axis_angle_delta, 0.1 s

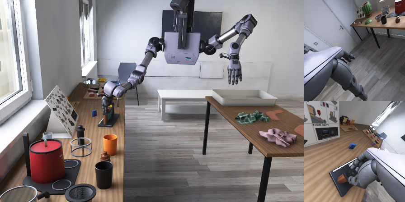R 484 -506 120, 1 1 -100, -85 -52 -1, 20, tips 14 28 124, 22 63 126, 5 63 125, -12 43 55, -28 41 51. L 517 347 406, 0 0 -100, -100 0 0, 96, tips 15 12 123, 26 -105 124, 5 -106 125, -16 -106 122, -40 -102 103. Base. Camera 2255 115 743, -95 -15 -28, -16 99 3

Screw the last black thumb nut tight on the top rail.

right rotation: 0.00 0.00 1.00 1.5; gripper: 2.1; thumb: 0.0 -0.1 0.0; index: 0.0 0.1 0.0; middle: 0.0 0.1 0.0; ring: 0.0 0.0 0.0; little: 0.0 0.0 0.0
left position: 0.0 0.0 0.0
base: 0.0 0.0 0.0
